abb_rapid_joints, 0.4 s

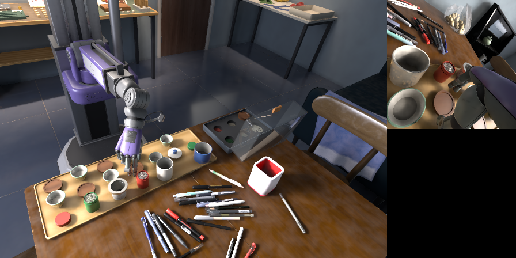R joints -3 96 54 -25 -69 45, 676 -33 33, 0 0 -100, 78 -63 0, 60, tips 15 10 122, 24 85 123, 6 85 123, -9 32 78, -19 32 70. Torso joints 429. Base. Camera 1216 -217 682, -61 47 -64, 54 84 10
MoveAbsJ [-2.6,96.0,53.9,-25.3,-68.8,45.3], vmax, fine, tool0;
g_MoveTo 60.1;
Set_thumb [15.3,9.9,122.4];
Set_index [23.8,84.9,123.4];
Set_middle [6.4,85.1,123.1];
Set_ring [-8.9,31.6,78.1];
Set_little [-18.6,31.9,70.0];
Set_torso [428.5];
Set_base [0.0,0.0,0.0];

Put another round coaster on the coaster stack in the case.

MoveAbsJ [-2.7,94.6,53.1,-25.6,-67.5,46.0], vmax, fine, tool0;
g_MoveTo 50.6;
Set_thumb [15.3,15.9,122.4];
Set_index [23.8,81.7,123.4];
Set_middle [6.4,80.1,123.1];
Set_ring [-8.9,31.5,77.7];
Set_little [-18.3,32.1,70.5];
Set_base [-0.1,0.1,0.0];
